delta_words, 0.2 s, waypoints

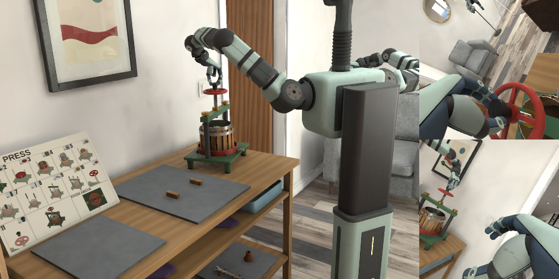R 605 291 1846, -64 75 -19, -75 -56 34, 60, tips 13 3 105, 20 76 105, 5 76 105, -8 34 55. L 9 265 1696, -1 100 0, -83 -1 -56, 24, tips 12 -21 104, 20 -58 105, 5 -57 105, -9 -36 48. Base. Camera 643, -1 30 95, 100 5 0

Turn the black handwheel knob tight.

R near 1 tipaway 0 open 1t500500500i500500500m500500500r500500499 L right 1 down 1 near 2 tipnear 1 cw 26 close 15t502485495i499509498m500509496r500500499 B500500500
